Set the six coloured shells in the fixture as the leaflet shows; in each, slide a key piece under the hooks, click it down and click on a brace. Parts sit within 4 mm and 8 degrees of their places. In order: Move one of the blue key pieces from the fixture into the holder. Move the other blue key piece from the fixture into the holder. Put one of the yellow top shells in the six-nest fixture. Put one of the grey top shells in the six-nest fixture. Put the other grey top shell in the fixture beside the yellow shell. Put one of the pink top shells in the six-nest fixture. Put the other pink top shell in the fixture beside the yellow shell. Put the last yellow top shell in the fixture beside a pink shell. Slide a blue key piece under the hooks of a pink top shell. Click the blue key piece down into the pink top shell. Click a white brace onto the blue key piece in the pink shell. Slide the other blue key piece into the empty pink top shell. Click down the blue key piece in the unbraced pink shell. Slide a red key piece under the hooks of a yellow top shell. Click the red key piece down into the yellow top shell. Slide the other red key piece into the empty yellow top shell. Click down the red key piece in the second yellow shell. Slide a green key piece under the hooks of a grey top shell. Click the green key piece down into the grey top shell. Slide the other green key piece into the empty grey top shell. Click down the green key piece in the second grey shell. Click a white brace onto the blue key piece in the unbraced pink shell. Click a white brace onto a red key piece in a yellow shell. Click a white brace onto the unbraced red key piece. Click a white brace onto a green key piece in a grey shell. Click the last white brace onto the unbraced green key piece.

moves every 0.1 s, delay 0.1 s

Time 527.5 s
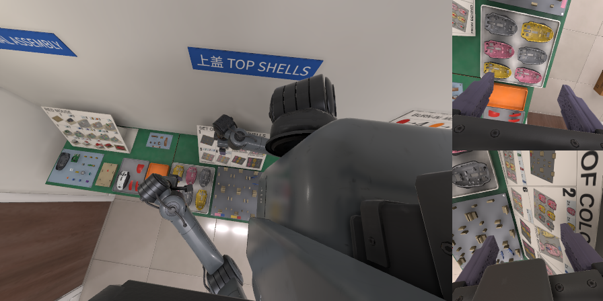C572 R499690320500600500514500599094e581640289 L446673259500600500486500401094e499646191 E418572

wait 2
Le493499496
Le489498494
Le489498495
hold
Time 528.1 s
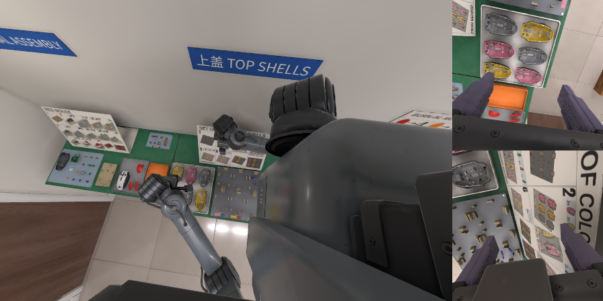C572 R499690320500600500514500599094e581640289 L446673259500600500486500401094e496646190 E418572

hold
hold
B499501496
B495505485
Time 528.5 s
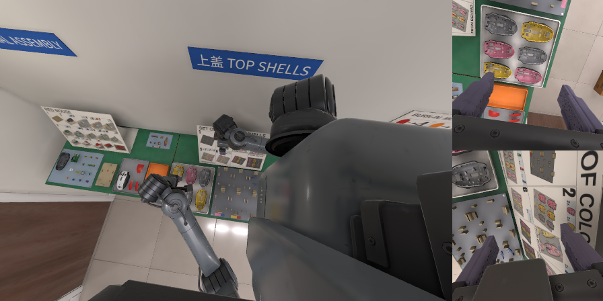C572 R499690320500600500514500599094e581640289 L446673259500600500486500401094e495646189 E418572

B491510471
B488514459
B485518448
B482521439
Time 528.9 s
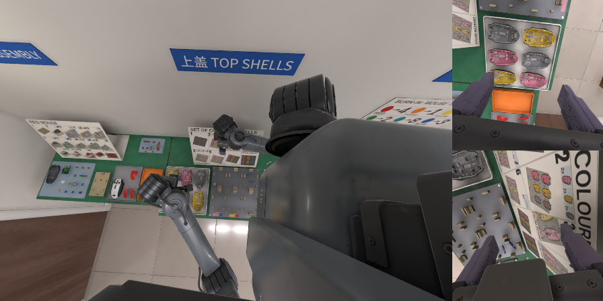C572 R499690320500600500514500599094e580640291 L446673259500600500486500401094e496646190 E418572

B480523433
B479524429
B479525427
B479525427
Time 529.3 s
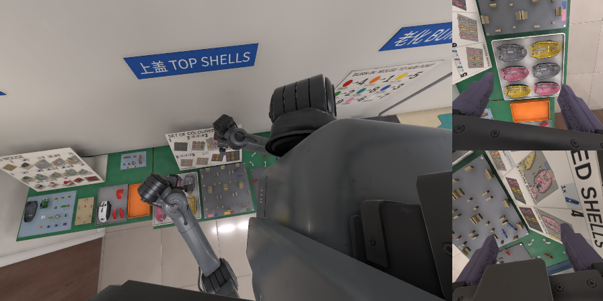C572 R499690320500600500514500599094e581640289 L446673259500600500486500401094e495645189 E418572

B480524431
B482522437
B484519445
B487515455
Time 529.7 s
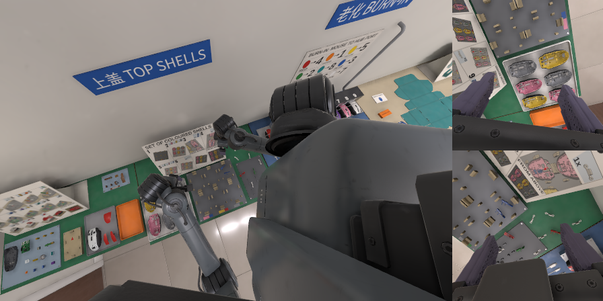C572 R499690320500600500514500599094e581640289 L446673259500600500486500401094e495645190 E418572

B490511467
B494506480
B497502491
B498499494
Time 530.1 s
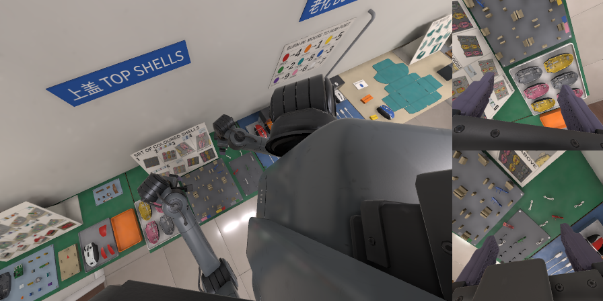C572 R499690320500600500514500599094e581640289 L446673259500600500486500401094e495645189 E418572

B496498487
B492496475
B488495465
B484494456
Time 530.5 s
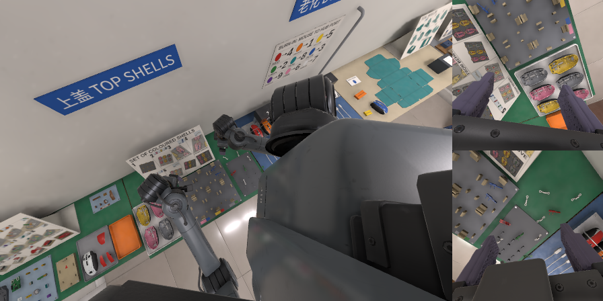C572 R499690320500600500514500599094e582640289 L446673259500600500486500401094e496646189 E418572

B482493448
B480492441
B478491435
B476490429
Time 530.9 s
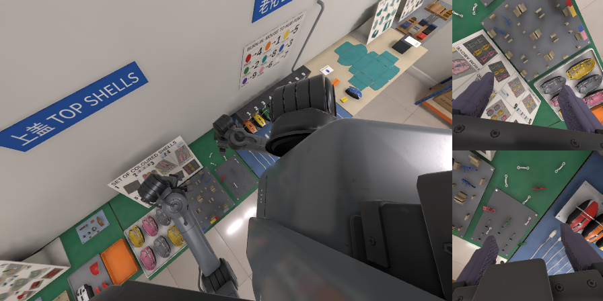C572 R499690320500600500514500599094e579640290 L446673259500600500486500401094e495646188 E418572

B474490426
B473490423
B473490422
B473489421
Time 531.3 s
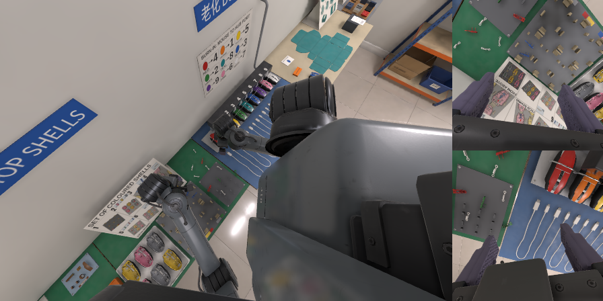C572 R499690320500600500514500599094e578640290 L446673259500600500486500401094e495645188 E418572

B473489422
B474490425
B476491428
B477491433
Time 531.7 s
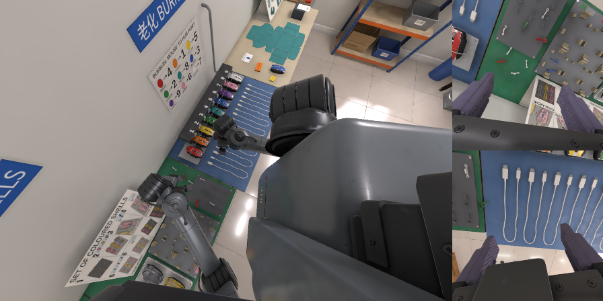C572 R499690320500600500514500599094e581640289 L446673259500600500486500401094e495645189 E418572

B479492439
B482493446
B485493454
B487494463
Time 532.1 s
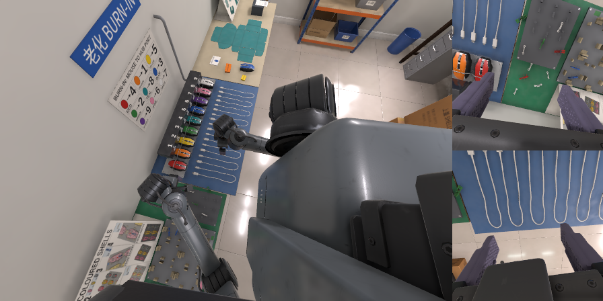C572 R499690320500600500514500599094e579640289 L446673259500600500486500401094e495645188 E418572

B490496471
B494497481
B497499491
hold
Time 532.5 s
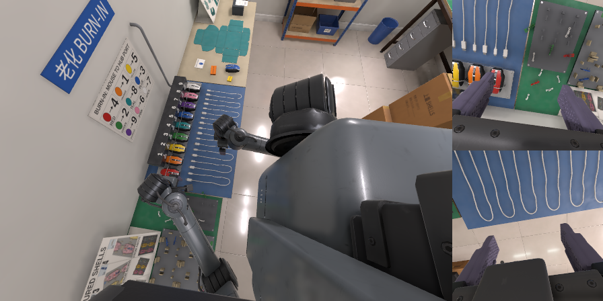C572 R499690320500600500514500599094e581640289 L446673259500600500486500401094e495645189 E418572

hold
hold
hold
hold
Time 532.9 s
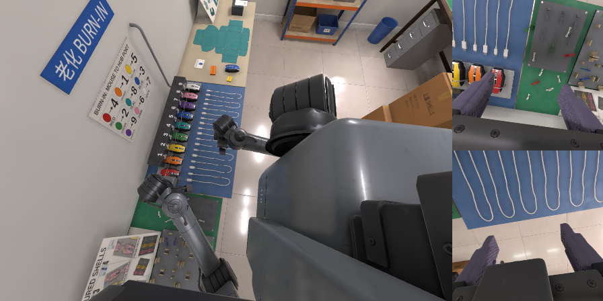C572 R499690320500600500514500599094e581640289 L446673259500600500486500401094e496646189 E418572

hold
E508515
E526513
E552511
E581508
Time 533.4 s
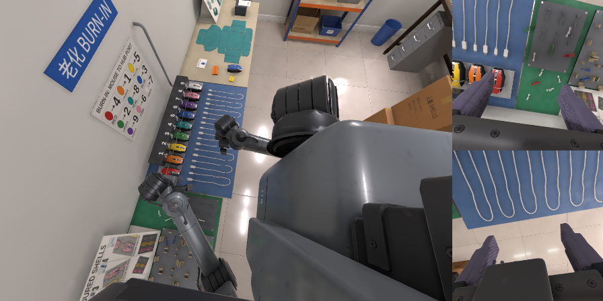C572 R504690320500600500520500598094e585640284 L448673262500600500480500402094e493646190 E421572

E608504
E631500
E649496
E661492
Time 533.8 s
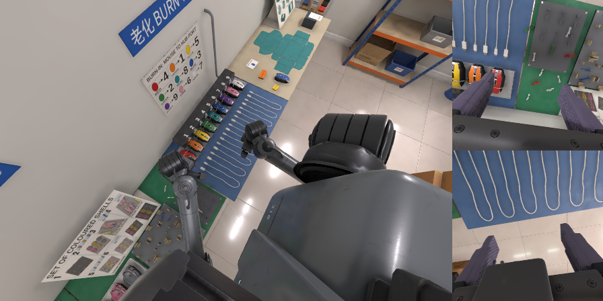C572 R542690309500600500563500578094e597640240 L466673284500600500437500422094e472646199 E449572

E666488
E664487
E656487
E641489
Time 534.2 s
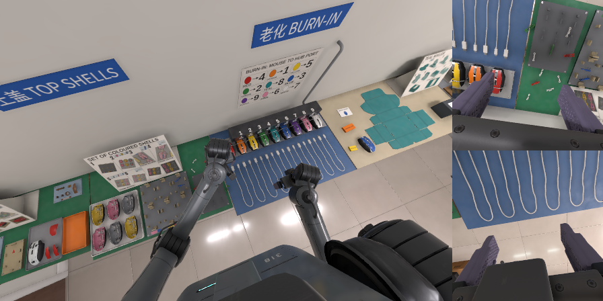C569 R579691263500600500599500516094e575641175 L506674294500600500401500484094e454646227 E490569

E621490
E595492
E566494
hold
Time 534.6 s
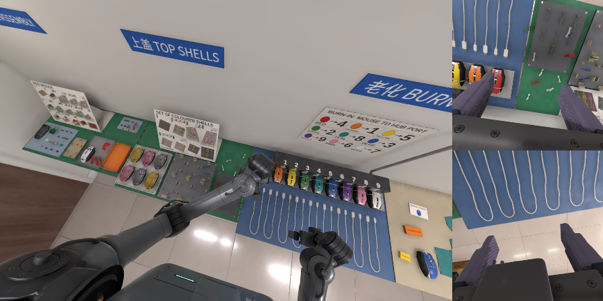C567 R583691223500600500595500469094e538641147 L532674285500600500405500531094e455647249 E518567

hold
hold
hold
hold
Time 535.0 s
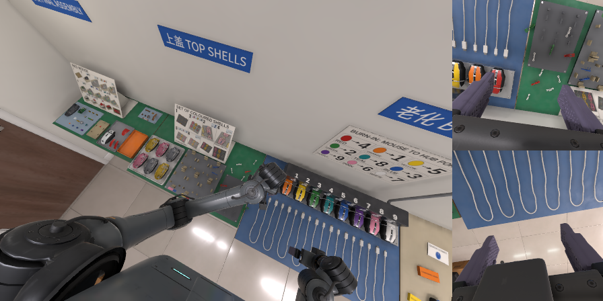C566 R581692212500600500590500457094e527642143 L538675280500600500410500543094e457647254 E525566

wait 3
L502499504502501499500
L505496512507503498500
L509493521512506497500
L514489529517510496500
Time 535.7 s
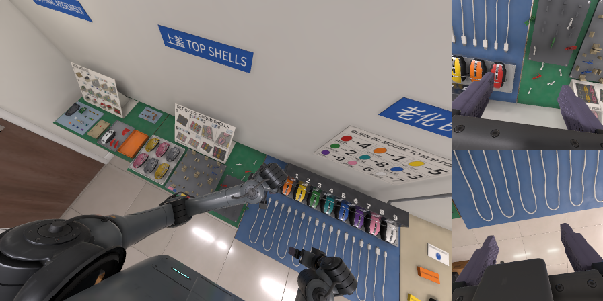C566 R581692212500600500590500457094e527642143 L540673285503599510412498547094e456646258 E525566

L520483534522513494500e494493526
L526477537526517492500e492490530
L530474536527521491500e490486536
L533471532528525491500e488481541
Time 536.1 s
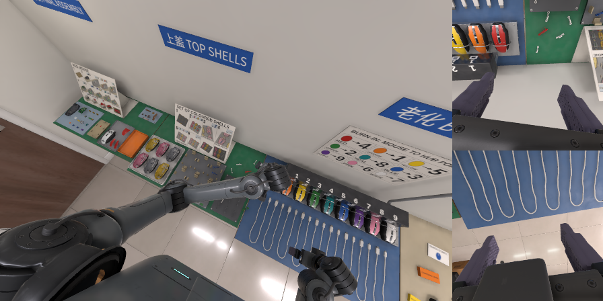C566 R581692212500600500590500457094e527642143 L551664301520588543425486565094e454641272 E525566

L533471524527529492500
L530476514524532494500e484472545
L523485505521535497500e482467545
L511497499516536502500e479463544
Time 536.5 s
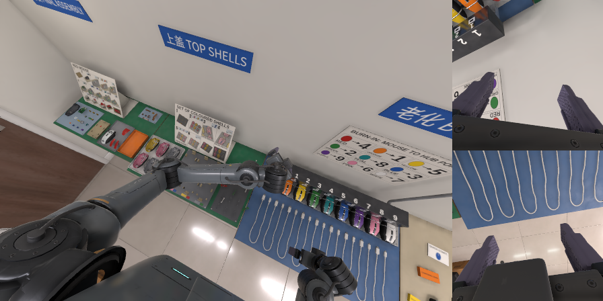C566 R581692212500600500590500457094e526642143 L563654308548568556454465582094e449633287 E525566

L496510495511535507500e477460540
L478521496506533513500e475458536
L459529500501529518500e474456532
L442532505497524522500e473455527
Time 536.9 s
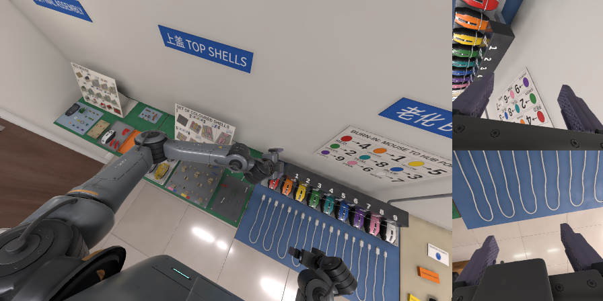C566 R581692212500600500590500457094e527642143 L556661307562571533510450586094e437610308 E525566

L428531510494518525500e474455522
L419525513492512526500e475456517
L415517515491507526500e476460512
L416509514490502525500e478465508
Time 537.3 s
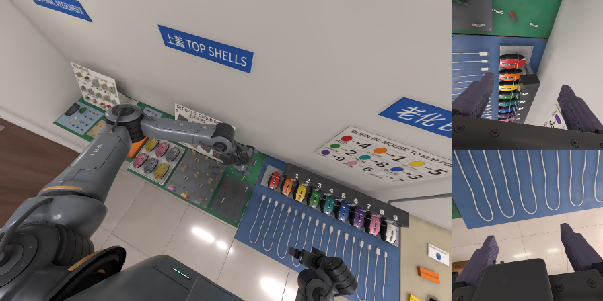C566 R581692212500600500590500457094e527642143 L526671311540590516541466585094e428596315 E525566

L421503511490499523500e481470505
L431498508492497520500e484474503
L444495505493496516500e487480501
L458494503494496512500e493484501
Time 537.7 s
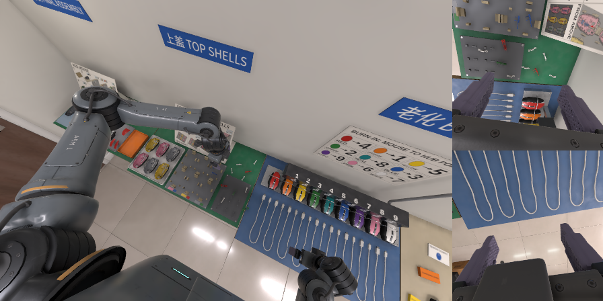C566 R581692212500600500590500457094e527642143 L492672316508600503545493589094e417581317 E525566

L473496502496498508500
L487498500498499504500
hold
L500500500500500501500
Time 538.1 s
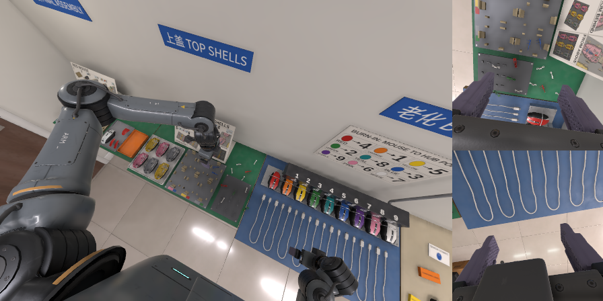C566 R581691212500600500590500457094e527642142 L484670317501600500543500590094e415577317 E525566

hold
hold
R509492504503500499500
R518482508506500497500
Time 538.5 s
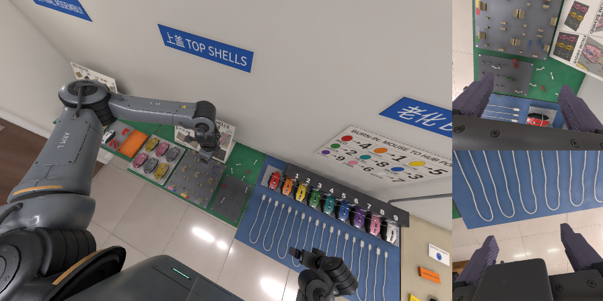C566 R581691212500600500590500457094e527642142 L484670317500600500543500590094e416577317 E525566

R524475512509500496500
R529472513510500495500
R531471514511500495500
R531470513510500495500
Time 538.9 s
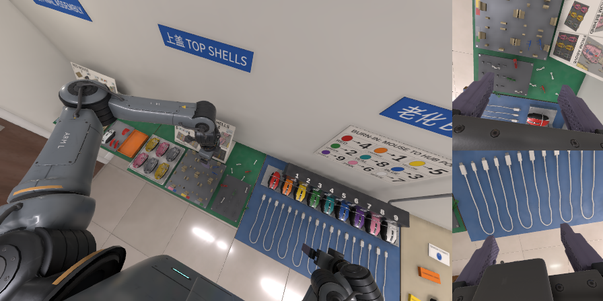C566 R593679218507599515590500457094e524645152 L484670317500600500543500590094e416577317 E525566

R527472512509500495500
R525476511508500495500
R519483508507500497500
R512488505504500498500
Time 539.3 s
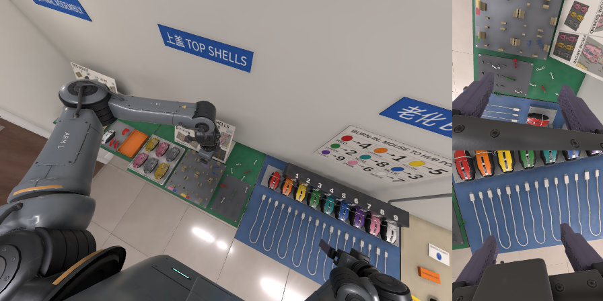C566 R605667223513595530591500458094e528651169 L484670317500600500543500590094e416577317 E525566

R506494502502500499500
hold
hold
hold
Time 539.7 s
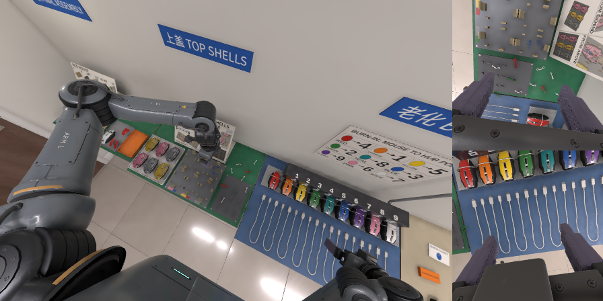C566 R607666224514594531591501458094e529651171 L484670317500600500543500590094e416577317 E525566

B501500500
B508495500
R500500501 B520487500
B529482500
B529482500
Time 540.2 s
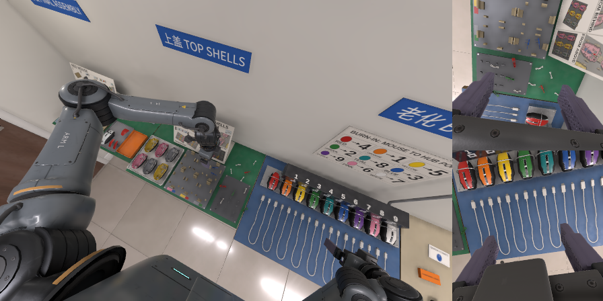C566 R607666224514594531591500458094e530651172 L484670317500600500543500590094e417577318 E525566

B519488500
hold
hold
hold
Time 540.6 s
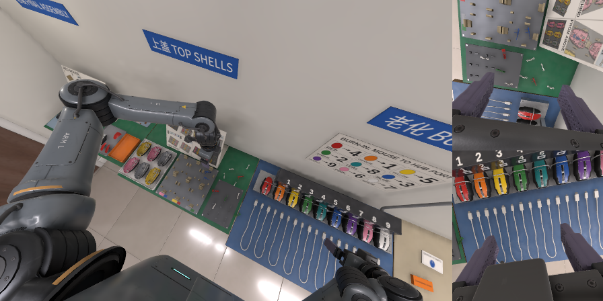C566 R607665224514594531591500458094e529651170 L484670317500600500543500590094e415577317 E525566

hold
hold
hold
R500501500 L500501500
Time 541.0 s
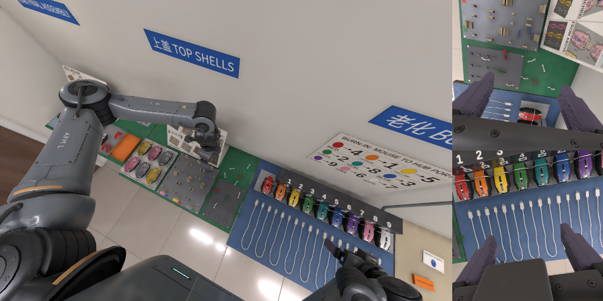C566 R607666224514594531591500458094e529651170 L484670317500600500543500590094e416577317 E525566

R500504500e500504500 L500504500e500504500
R500509500e501510500 L500509500e500510500
R500514500e501515500 L500514500e500515500
R500519500e500518500 L500519500e500518500
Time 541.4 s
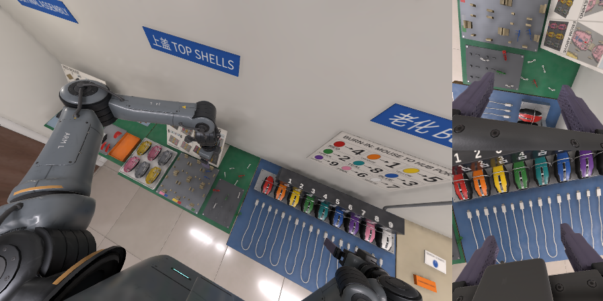C566 R607666224514594531591500458094e528651170 L484670317500600500543500590094e416577317 E525566

R500523500e498520501 L500523500e500521500
R500525500e496520502 L500525500e501523500
R500523500e498520502 L500523500e500522500
R500521500e499520501 L500521500e500521500
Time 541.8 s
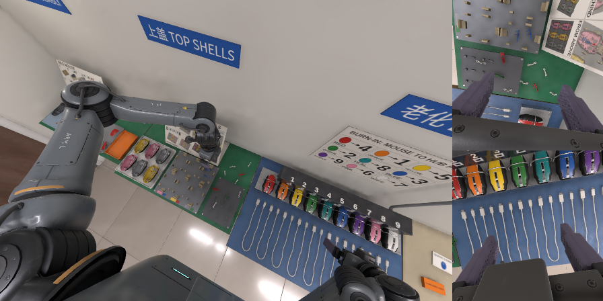C566 R607667224514594531591500458094e528650171 L484672317500600500543500590094e416577317 E525566

R500519500e501520499 L500519500e500520500
R500519500e500520499 L500519500e500519500
R500520500e499520500 L500520500e500520500
R500520500e500520500 L500520500e500520500
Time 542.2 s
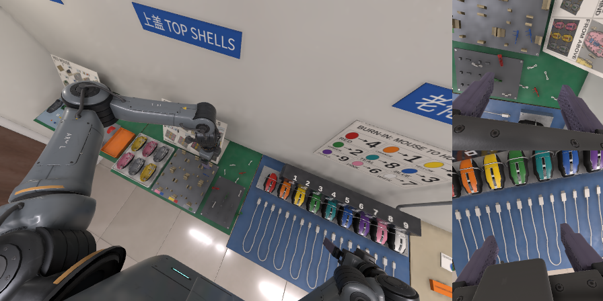C566 R607667224514594531591500458094e527650171 L484672317500600500543500590094e416577317 E525566

R500520500e500520500 L500520500e500520500
R500519500e501520499 L500519500e500519500
R500520500e500520500 L500520500e500520500
R500519500e500520500 L500519500e500520500
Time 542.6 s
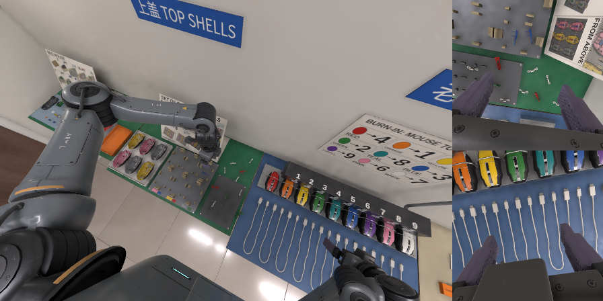C566 R607667224514594531591500458094e527651171 L484672317500600500543500590094e416578317 E525566

R500519500e500520500 L500519500e500520500
R500520500e500520499 L500519500e500519500
R500520500e500520499 L500520500e500520500
R500520500e500520500 L500520500e500520500
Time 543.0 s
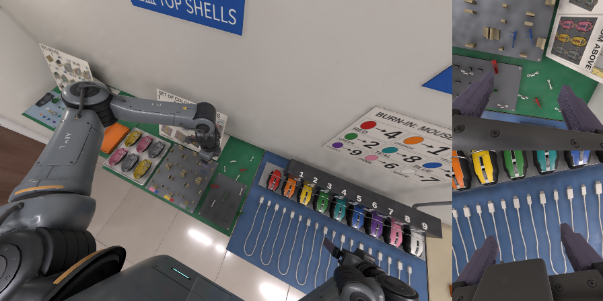C566 R607667224514594531591500458094e527651171 L484672317500600500543500590094e416578317 E525566

R500520500e500520500 L500520500e500520500
R500520500e500520500 L500520500e500520500
R500519500e500520500 L500520500e500520500
R500518500e501520499 L500519500e500519500
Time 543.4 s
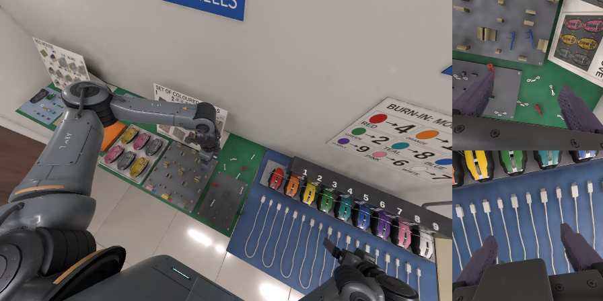C566 R607667224514594531591500458094e527650171 L484672317500600500543500590094e416577317 E525566

R500515500e503520497 L500515500e499517500
R500511500e504517497 L500510500e499513500
R500506500e502509499 L500505500
hold
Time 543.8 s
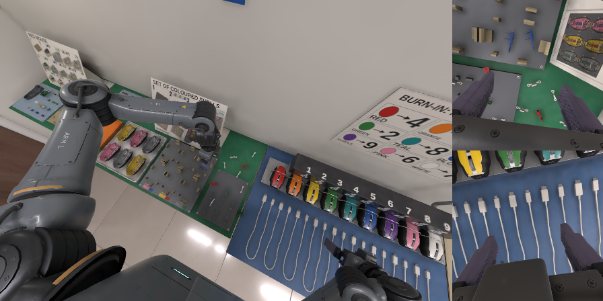C566 R607666224514594531591500458094e529651170 L484670317500600500543500590094e416577317 E525566

hold
hold
L499503499500500500460
L492511494500500500460e495499499
